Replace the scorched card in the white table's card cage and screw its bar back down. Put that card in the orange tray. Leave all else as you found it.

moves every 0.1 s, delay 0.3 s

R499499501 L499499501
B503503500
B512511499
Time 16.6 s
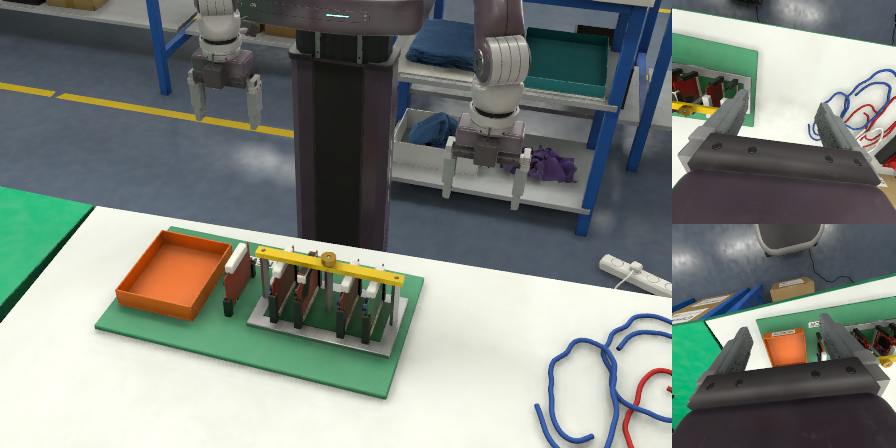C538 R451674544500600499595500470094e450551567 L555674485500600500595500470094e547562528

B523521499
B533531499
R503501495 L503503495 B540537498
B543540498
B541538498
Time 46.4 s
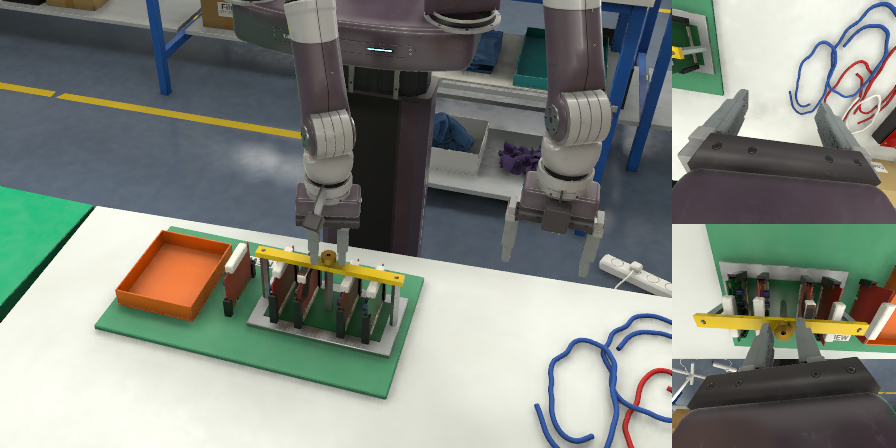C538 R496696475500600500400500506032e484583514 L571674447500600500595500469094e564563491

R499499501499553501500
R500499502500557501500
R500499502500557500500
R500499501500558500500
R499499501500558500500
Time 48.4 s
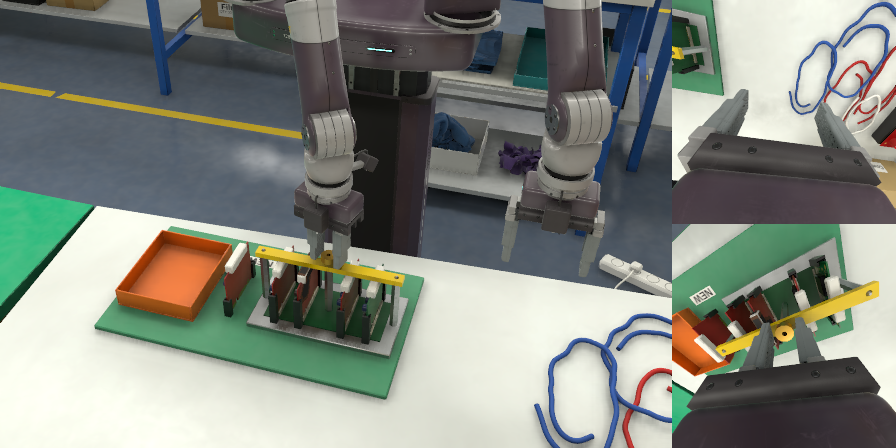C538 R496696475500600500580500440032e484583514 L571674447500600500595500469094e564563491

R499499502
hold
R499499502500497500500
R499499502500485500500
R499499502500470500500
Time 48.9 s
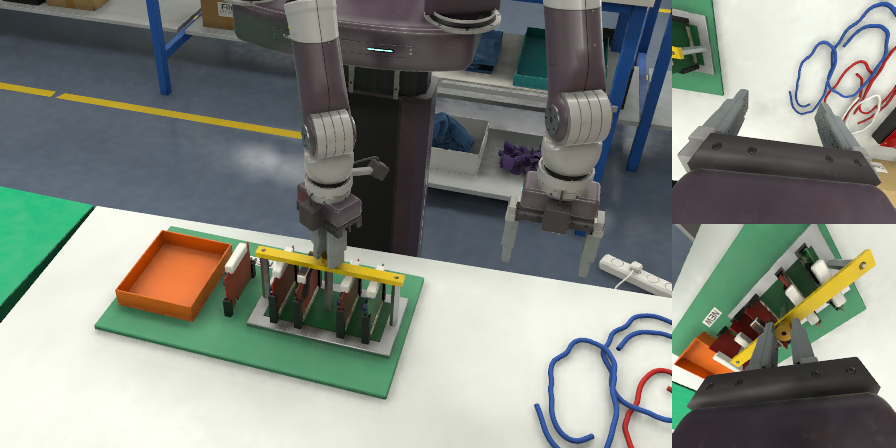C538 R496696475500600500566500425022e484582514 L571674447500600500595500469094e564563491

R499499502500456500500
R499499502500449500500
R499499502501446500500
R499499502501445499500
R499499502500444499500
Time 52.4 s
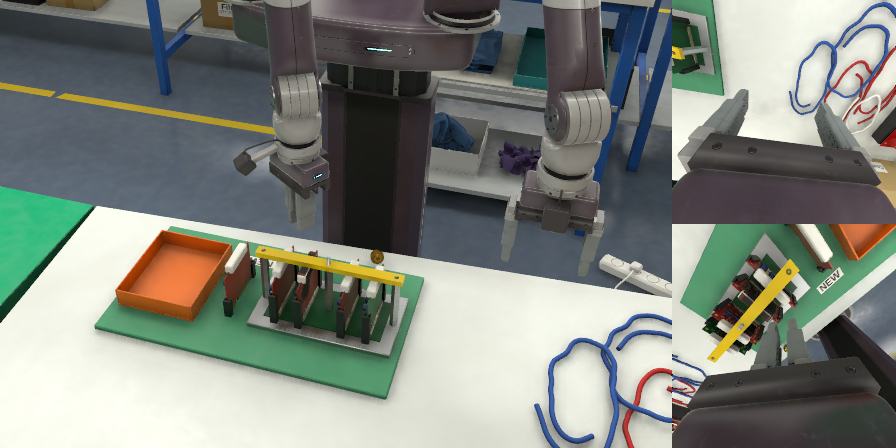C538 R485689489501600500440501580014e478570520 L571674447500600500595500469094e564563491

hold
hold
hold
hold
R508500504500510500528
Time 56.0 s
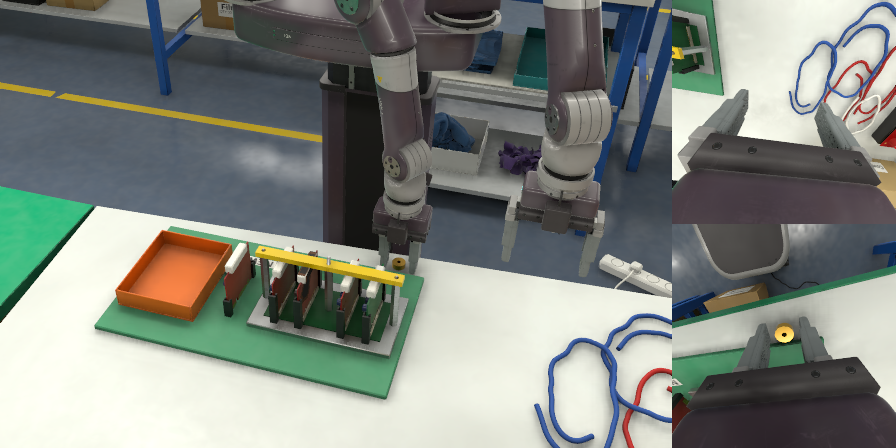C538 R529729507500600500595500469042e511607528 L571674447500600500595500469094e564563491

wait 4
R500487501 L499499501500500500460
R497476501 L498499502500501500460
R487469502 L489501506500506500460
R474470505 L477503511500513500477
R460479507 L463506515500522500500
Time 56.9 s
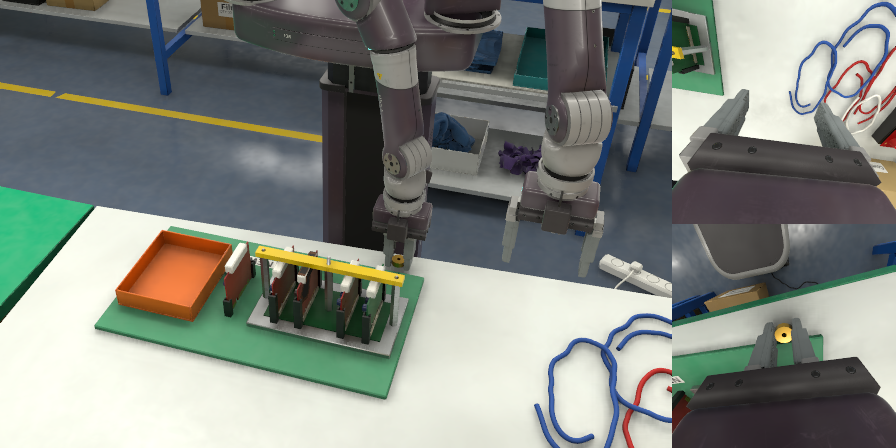C538 R529726507500600500595500469024e511606528 L571674447500600500595500469076e564563491

R449490508 L453508519500528500500
R444497509 L449510521500531500500
R444498508 L449510521500531500500
R445498509e462495492 L449510522500531501500
R446498509e457497499 L449510522500531501500e482502502
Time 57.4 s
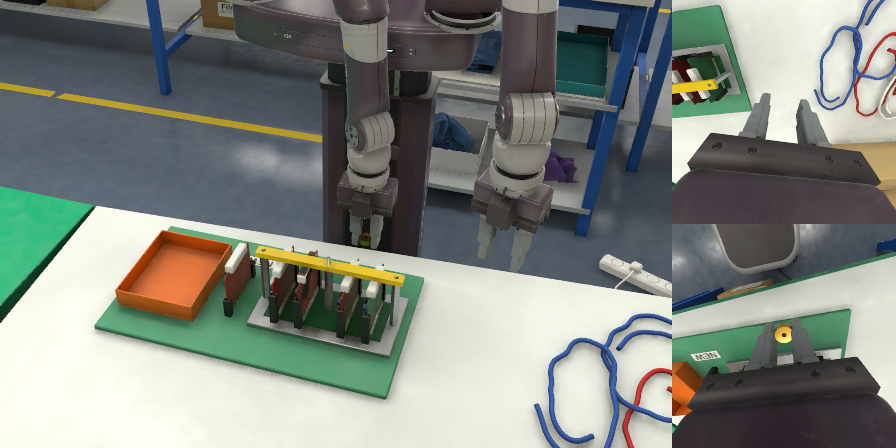C538 R510716509501600500595499469024e502591525 L555678453500600500579500439038e555562491

R446498509e454498504 L450509521500531501500e482502501
R446499508e453499499 L449509521500531500500
R449505507e456505494 L448511522500531500500
R455513506e461513493 L448511521500531501500
R471519503 L449511521500531501500
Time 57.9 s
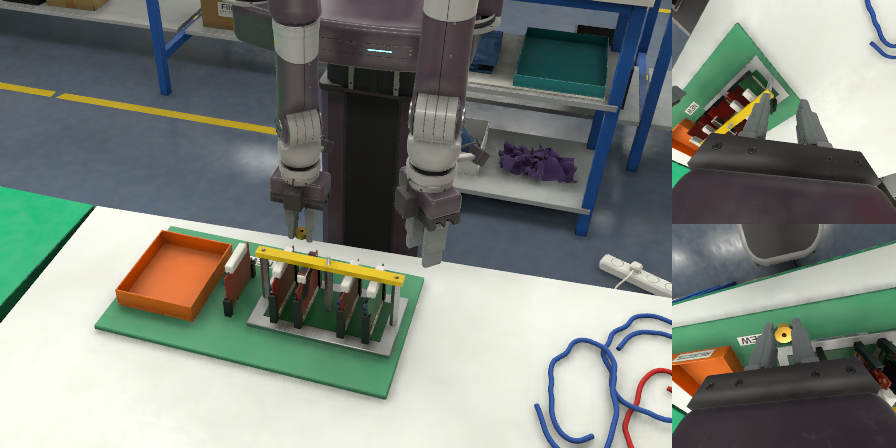C538 R479715513501600500595499469024e477589520 L525684465501600500528500404038e534564494

R487521503 L451509520500529501500
R497518502 L461507516500523501500
R500513501 L473505512501517501500
R501506500 L486502506501509501500
L495501503500503501500
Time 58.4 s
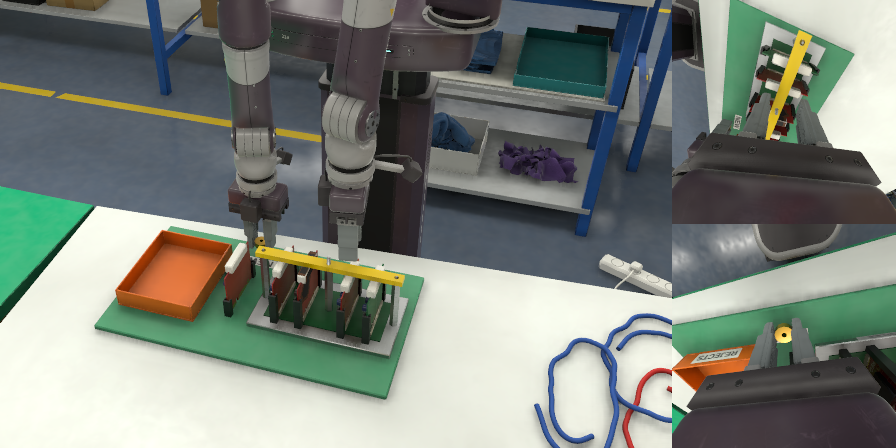C538 R465724515500600500595500469024e466597517 L500689474501600500477500403038e516569499

hold
hold
hold
R500500501
hold
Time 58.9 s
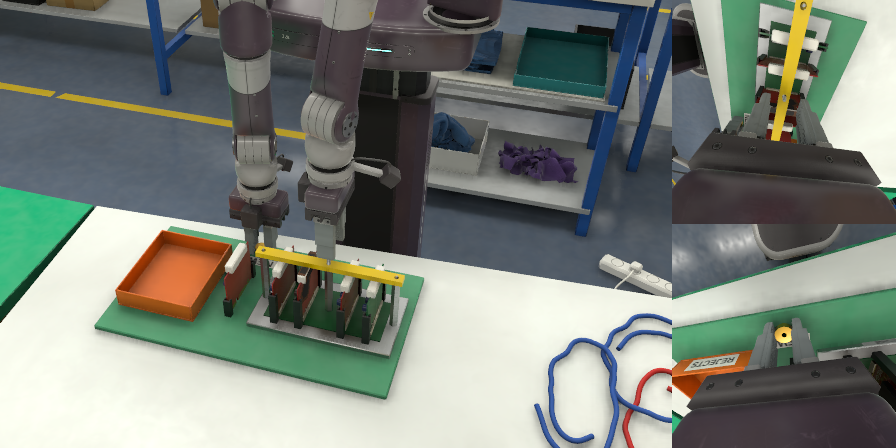C538 R466726515500600500595500469024e466599517 L496690476500600500469500405038e514570500

L501498501
hold
hold
hold
R500499501500500500516 L499506501
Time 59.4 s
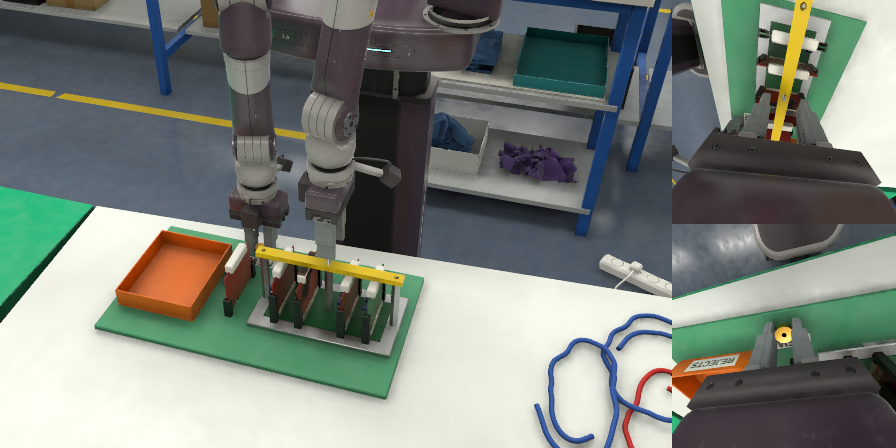C538 R466726515500600500595500469024e466599517 L497690476500600500470500405038e514570500

L497513501
L498518502
R500498500 L499519502
R501490500 L500518501
R501479501 L500514501
R500467501 L501507501
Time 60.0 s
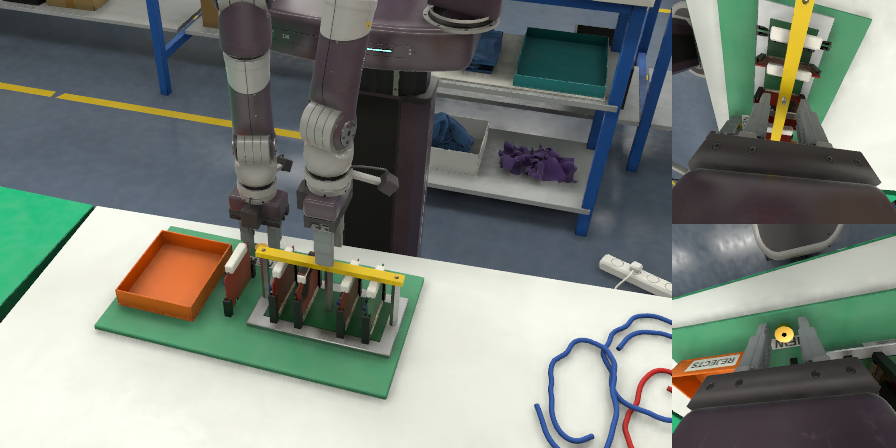C538 R465726515500600500595500469040e466599517 L496695476500600500470500405038e512574499

R500458501 L501502502500501500462
R500454501 L500499501
R501455501
R500464501
R500475501
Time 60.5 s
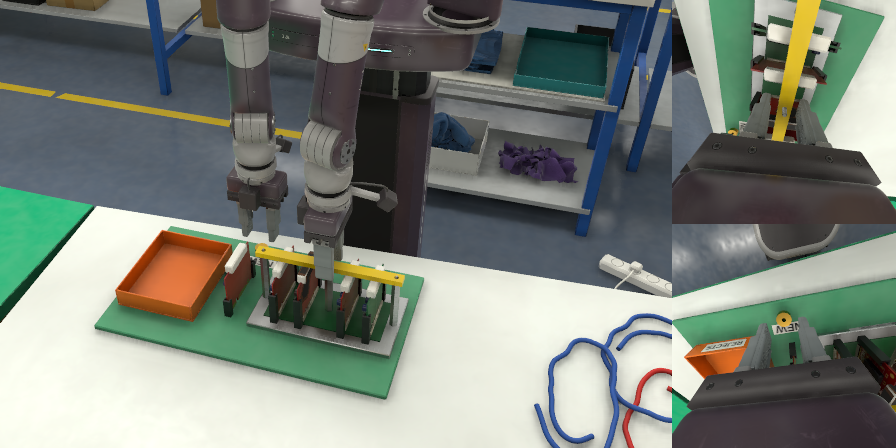C538 R466711514500600500595500469040e466582520 L496701476500600500469500405018e511579497

R500487501
hold
hold
hold
hold
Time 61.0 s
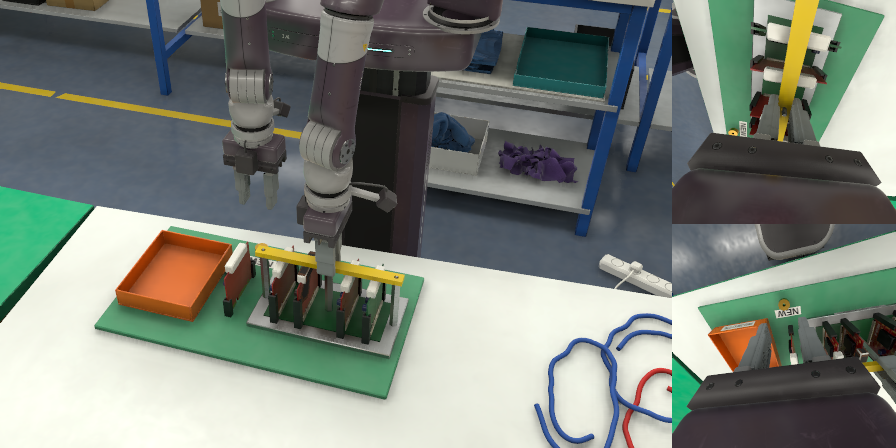C538 R465697514500600500595500469040e465571523 L496701476500600500469500405018e511579497

hold
R501499501
hold
R501500501
hold
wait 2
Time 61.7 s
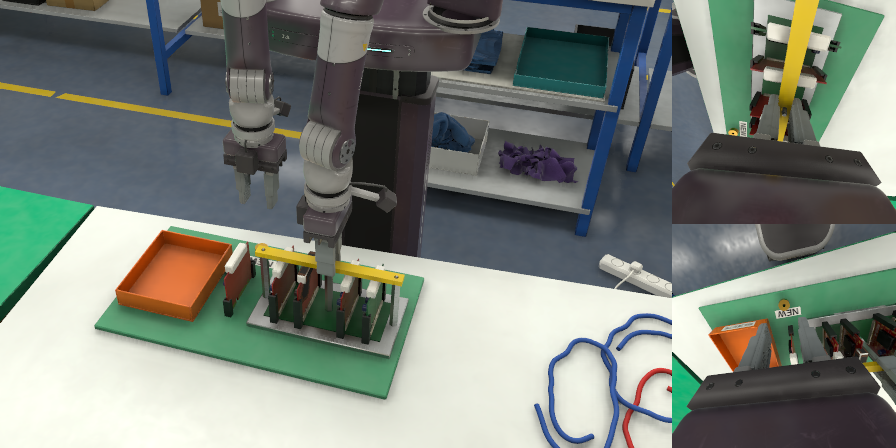C538 R466697515500600500595500469040e466571522 L496701476500600500469500405018e511579497

L501493501
L501486501
L500477501
L502471501
L514473500
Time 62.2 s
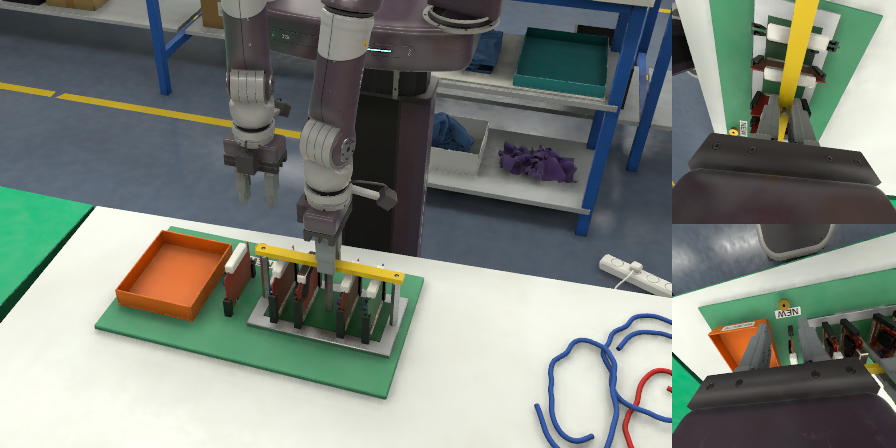C538 R466698514500600500595500469040e466571522 L496699476500600500469500405018e511578498

R502498499500500500485 L528480499
R506496491e504498502 L542488498
R512493482e508496501 L551494497
R518490470e513495499 L556497497
R523488462e516497496 L556497497
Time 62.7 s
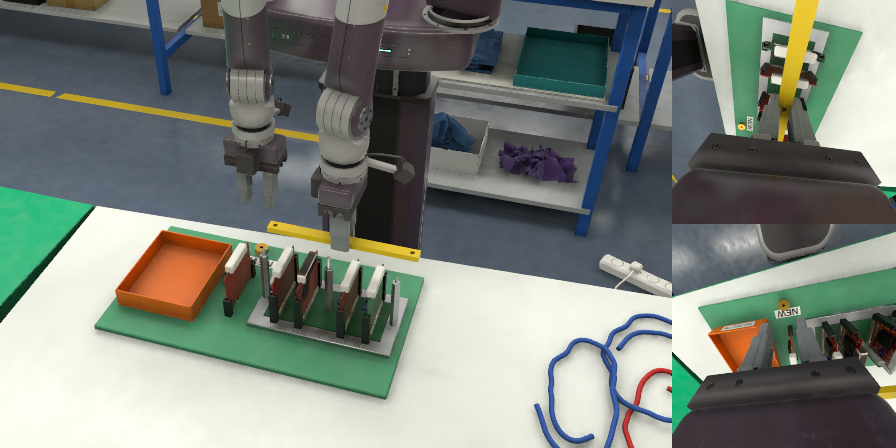C538 R466697514500600500595500469024e466571522 L503688476500600500469500405018e517567500

R526490457e516501494 L556497498
R526493456e515508492 L555497498e521497495
R526498456 L554496497e539495493
R524501458e508510492 L552496497500499500500e539497496
R520503466 L543498499
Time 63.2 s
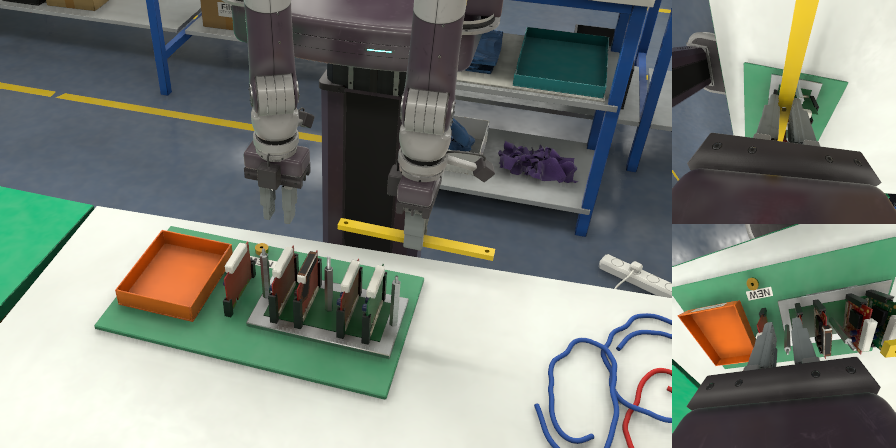C538 R477693496499600501595501469025e473570521 L532686474500600500469500405018e536563496

R514504477 L530498500
R506502489 L515498500
hold
R499500501
hold
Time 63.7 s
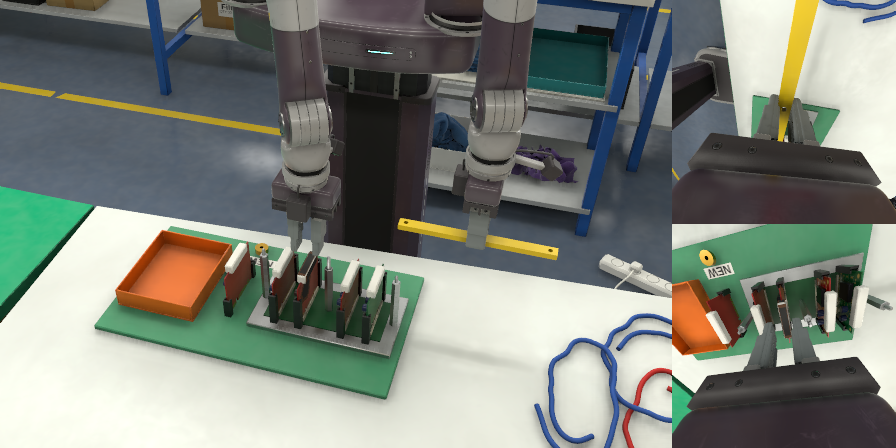C538 R488694478499600501595501469025e479578516 L554685473499600500470500405018e553561494

L500499501
hold
hold
hold
hold
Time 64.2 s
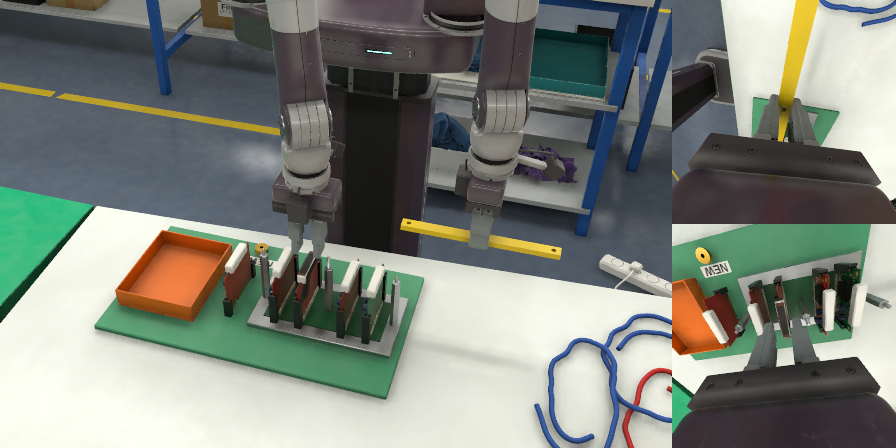C538 R488694478500600500595500469025e479579515 L554685473500600500470500405018e554561494

hold
R499499501 L499498502
R498499501
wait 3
R499509502 L499499501
R499519502
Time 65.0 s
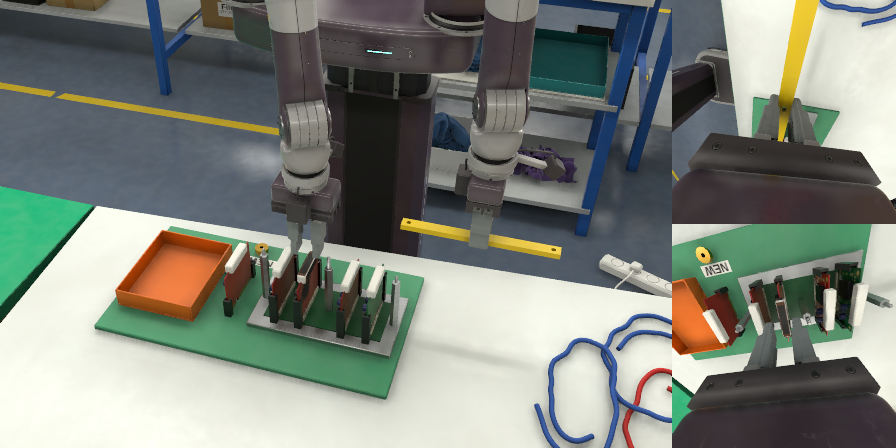C538 R488694478500600500595500469025e479578515 L554685473500600500470500405018e554561494

R498523501
R498521501
R498513502
hold
hold
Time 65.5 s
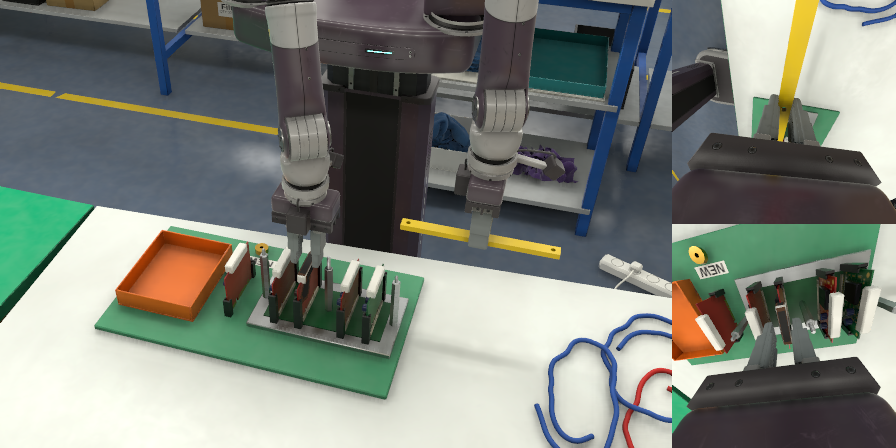C538 R487700478500600501595501469025e479584514 L554685473500600500470500405018e554561494

hold
hold
R500499501500500500475
hold
R498499502500500500500
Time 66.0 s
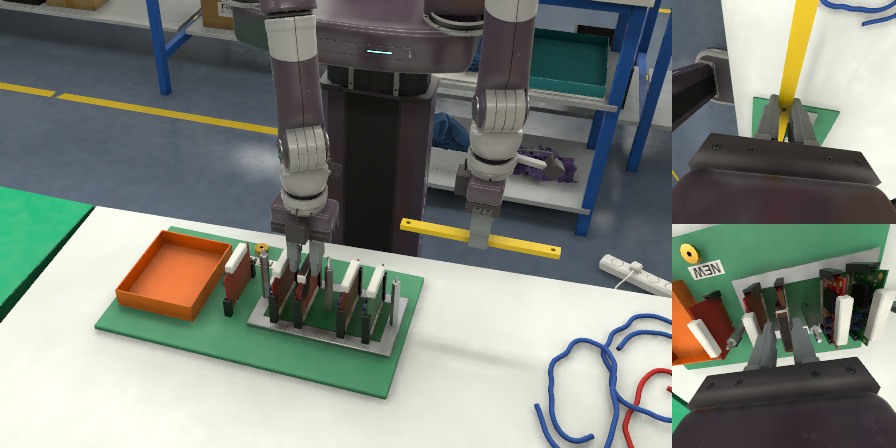C538 R487704478500600500595500469025e479587513 L554685473500600500470500405018e554561494

hold
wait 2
R498495501
R498490501
R498481501
R499475502
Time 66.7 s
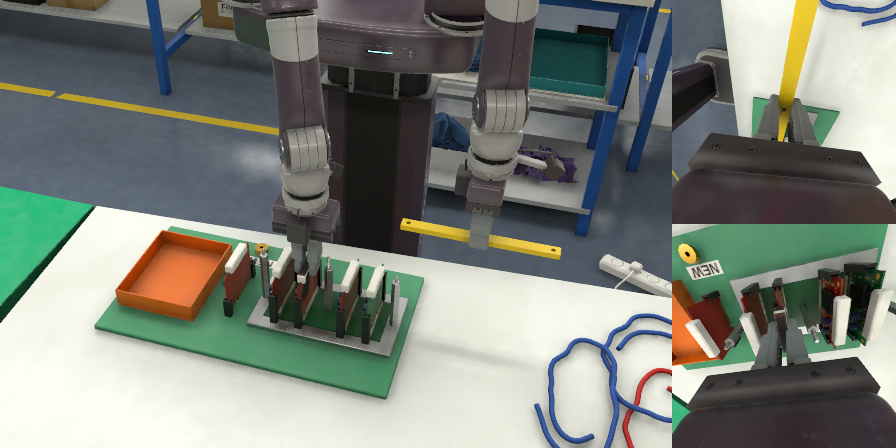C538 R488704478500600500595500469013e479587513 L554685473500600500470500405018e553561494

R499462502
R498452502
R495448502499502500500
R488453505499506499500
R473468511496517499500
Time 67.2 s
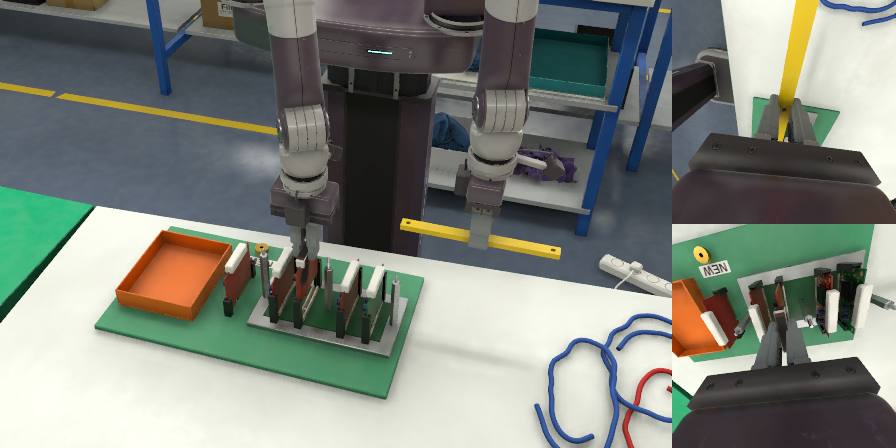C538 R487693478500600500595500469013e479578516 L554685473500600500470500405018e553561494

R459486516493527499500
R451495519492532498500
R449496519492533498500
R448498520492533498500
R449500519491533498500
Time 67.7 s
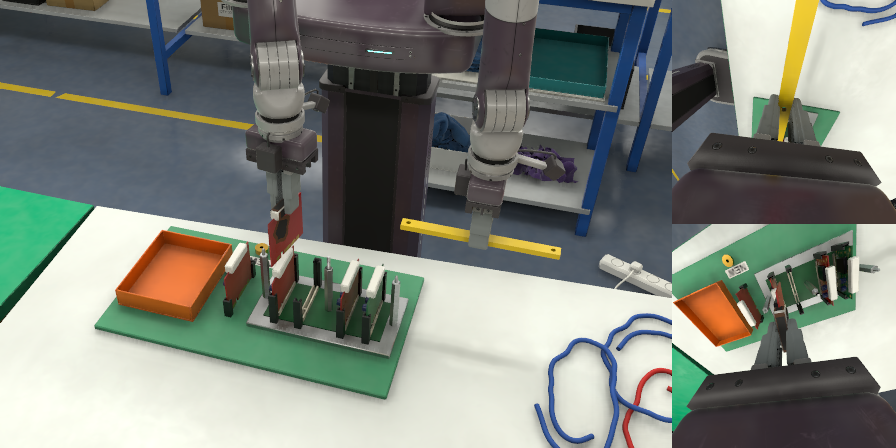C538 R477674482501600493586496449013e471560525 L554685473500600500470500405018e554561494

R452506518489533498500
R456514517486532499500
R462524513479529499500
R468531510473525500500
R475536507469523500500
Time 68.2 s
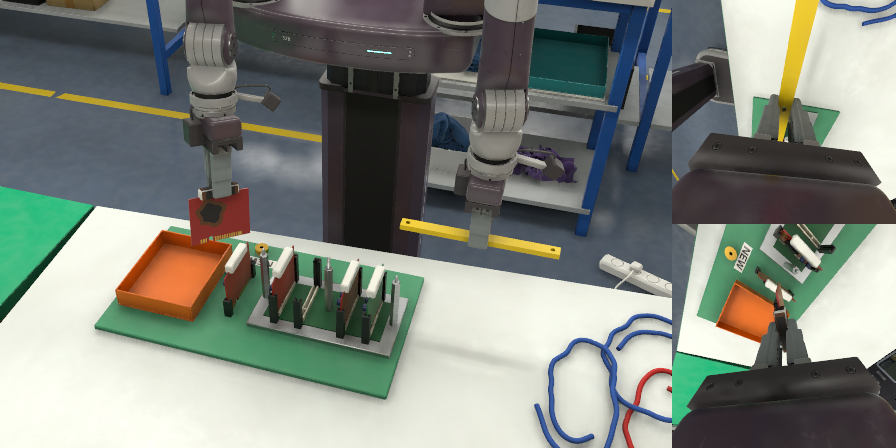C538 R451675490498597477542480412013e456555532 L554685473500600500470500405018e554561494

R480539506467522499500
R482541507467521498500
R484539508468519497500
R487530508474514497500
R491521508482510498500
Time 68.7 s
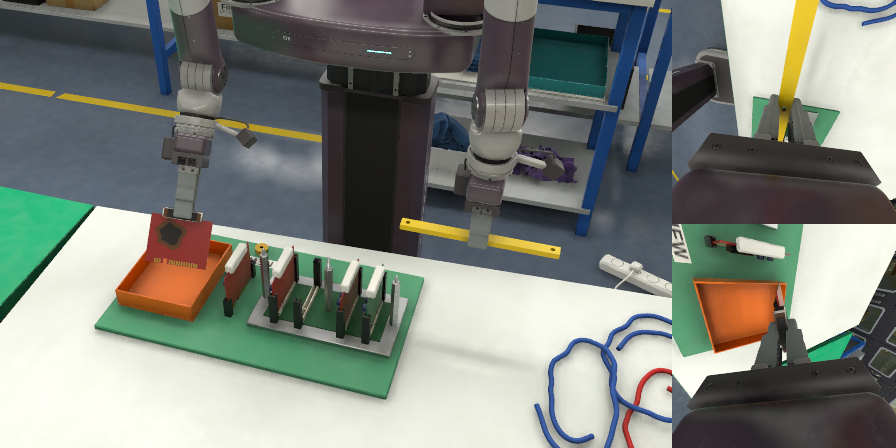C538 R435692494482578439501439421013e445578529 L554685473500600500470500405018e554561494

R496510505490506500500e503527507 Le500500499
R499503503
hold
hold
hold
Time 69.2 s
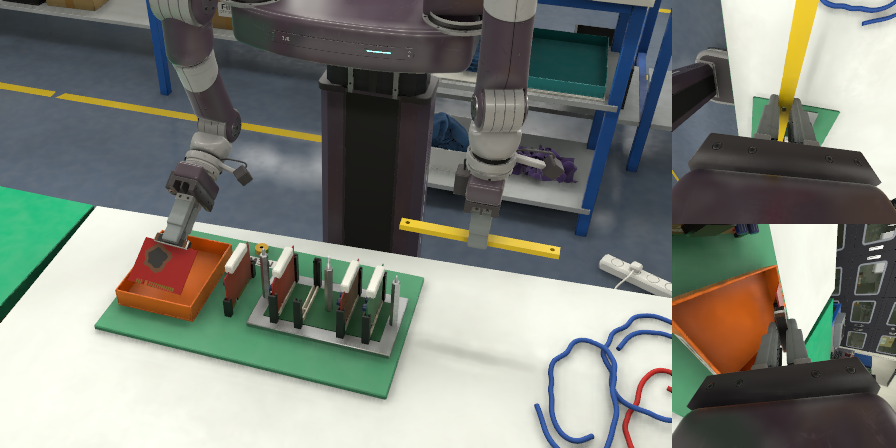C538 R429706496469550419482414453013e442610530 L553685473500600500470500405018e554561494

hold
R501500500
hold
hold
hold
R500506501
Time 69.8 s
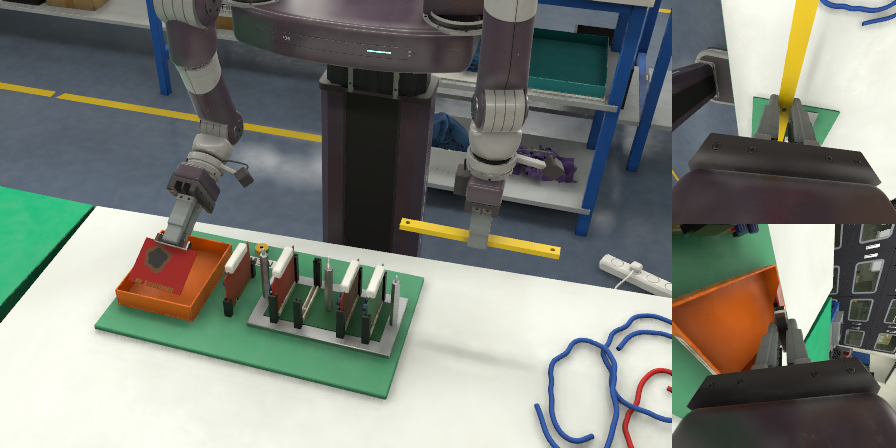C538 R429706496468550419482413453013e443610531 L554685473500600500470500405018e554561494

R500513501
R500516501
R500515501500499500500
R500513502
R500510502
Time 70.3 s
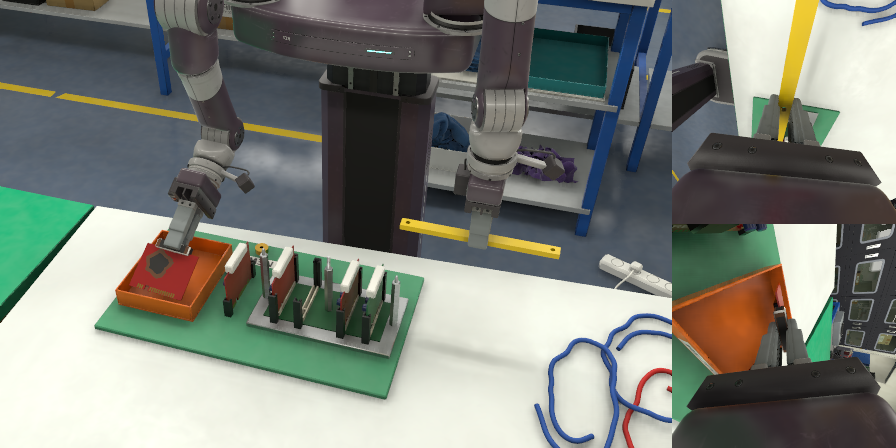C538 R429711496468550419482413454013e443615531 L554685473500600500470500405018e554561494

R500506502
hold
hold
hold
R500500501500500500540
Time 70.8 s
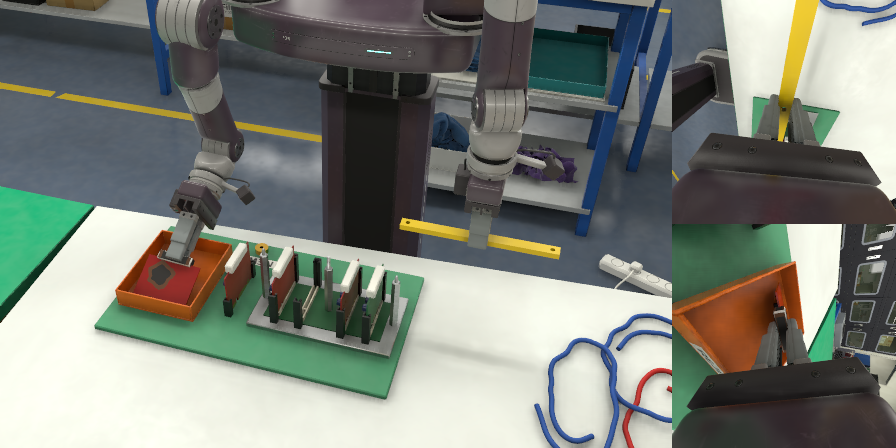C538 R429716496469549419483413454013e443620531 L554685473500600500470500405018e554561494

R500500501500500500540
R500499501500500500533
hold
hold
hold
hold
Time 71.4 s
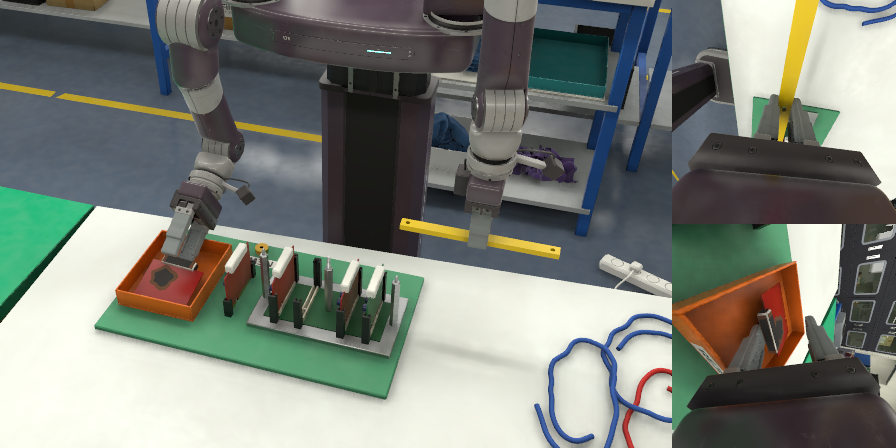C538 R429716497469550419483413454057e443620532 L554685473500600500470500405018e554561494

hold
R501497504
R504493510
R506488512503497501500
R507484509507491503500
R507479504513485506500
R507475500519480510500
R508474498523477514500
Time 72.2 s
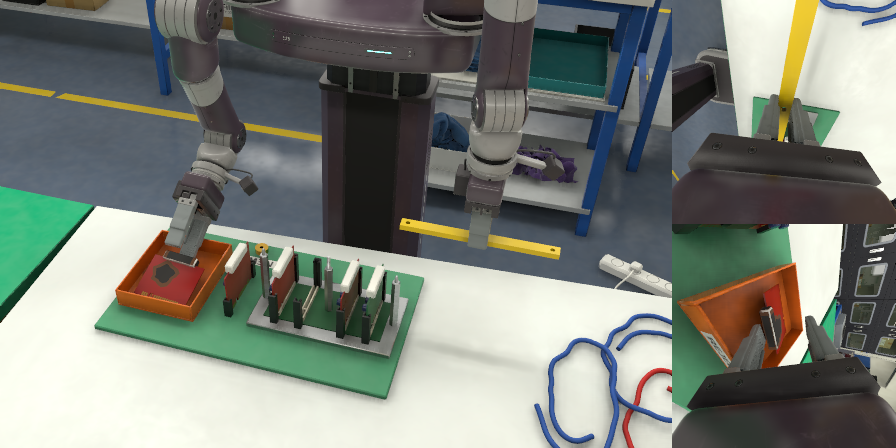C538 R431712500471552420485415450057e443617532 L554685473500600500470500405018e554561494

R510476497525477516500
R513480495527477515500
R516485493527475513500
R519490491526472510500
R521494489525470507500
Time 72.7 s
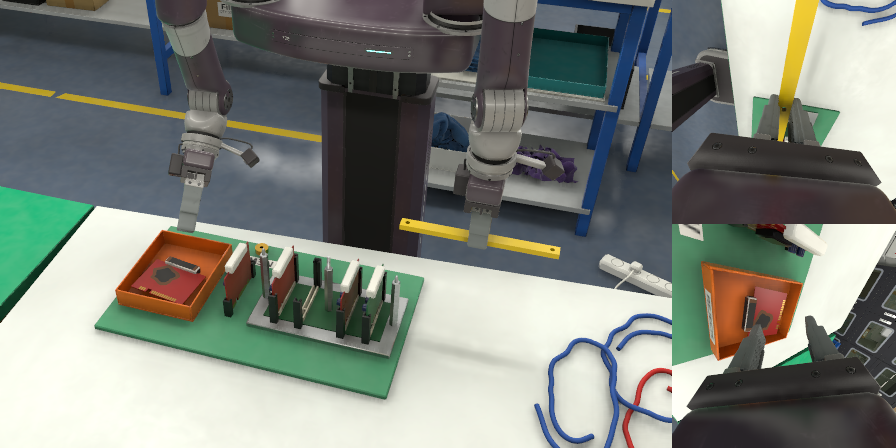C538 R436700499483577438529444422057e444587529 L554685473500600500470500405018e554561494

R523496487524468505478
R525497486524468504500
R525499486523469503500
R526499486522470501500
R523498488519473500500
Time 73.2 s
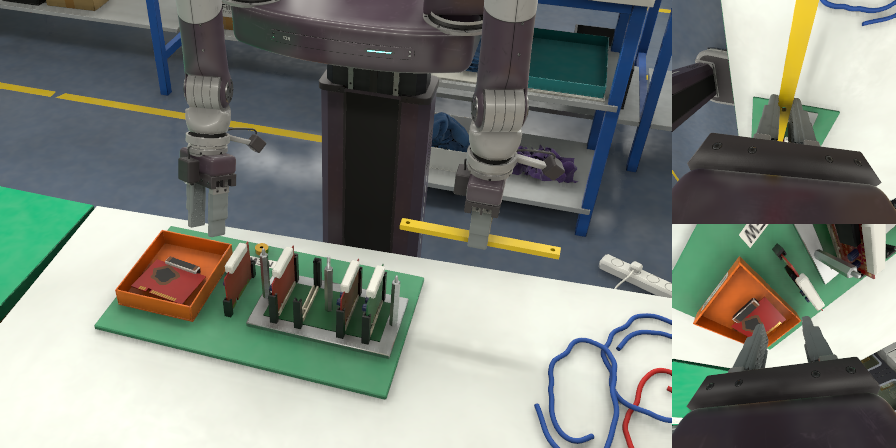C538 R446697494494594467571481432036e451575526 L554685473500600500470500405018e554561494

R518498491514480499500
R510498495508488499500
hold
hold
hold
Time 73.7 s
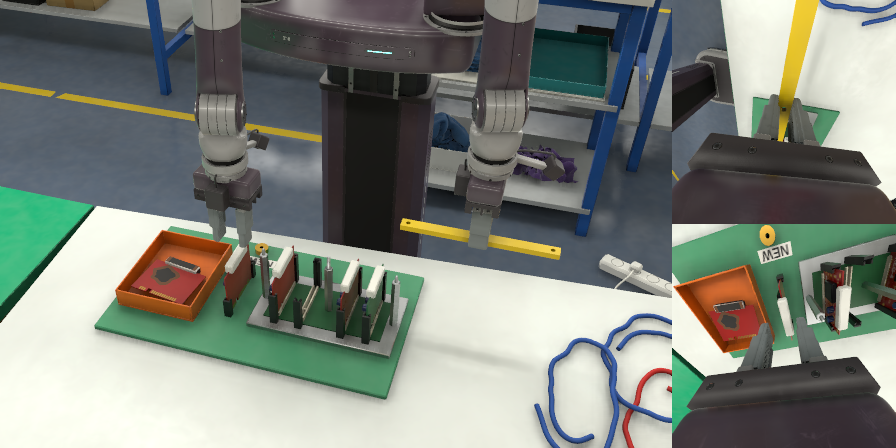C538 R457697488500600498594500467035e459576518 L554685473500600500470500405018e554561494

hold
hold
R500510501
R499521501
R499525501
R499522501500500500500
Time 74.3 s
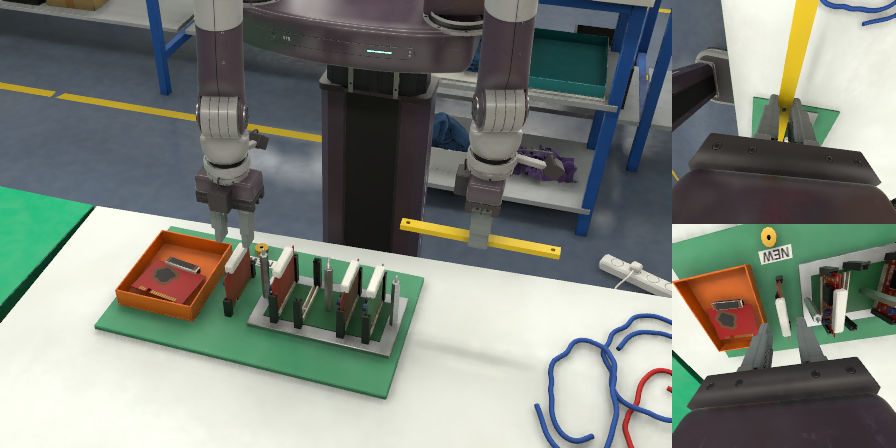C538 R458697487500600500595500469035e459576518 L554685473500600500470500405018e554561494

R500513501
R500504501
R500499501
R499499502500500499464
hold
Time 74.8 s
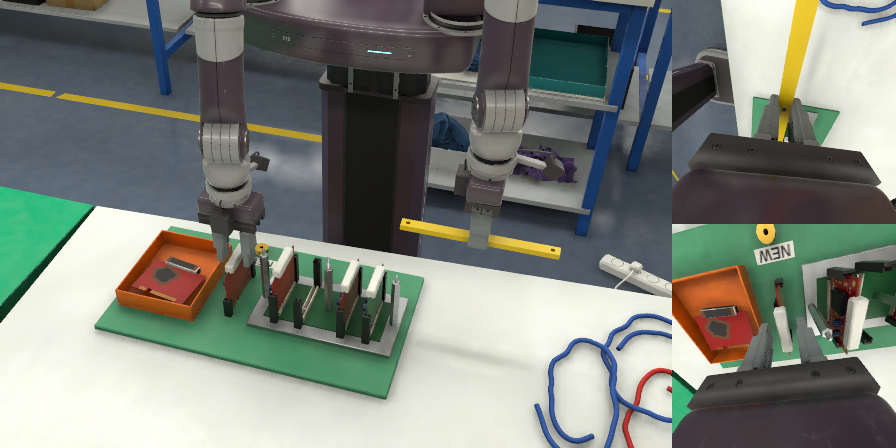C538 R458707487500600500595500469035e459586515 L554685473500600500470500405018e554561494

R499499501500500500500
hold
hold
hold
hold
